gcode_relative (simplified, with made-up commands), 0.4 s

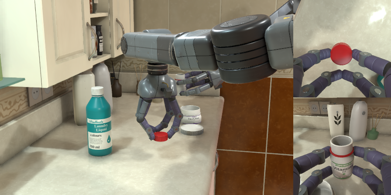R 521 -672 1012, 94 11 -31, 12 -99 0, 34, tips 23 -26 175, 22 27 174, -22 28 175, -22 -28 175. L 584 -257 964, 0 0 -100, 92 40 0, 34, tips 22 25 175, 22 -29 176, -22 -6 170, -22 7 170. Camera 498 814 1340, 11 -96 -24, -99 -11 -1

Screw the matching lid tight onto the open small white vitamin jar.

T1 G91 G1 X-9.4 Y98.3 Z10.1 A0.3 B-0.2 C7.3 S19.1
T2 G91 G1 X-3.2 Y-1.4 Z34.1 A0.4 B0.0 C11.7 S19.8
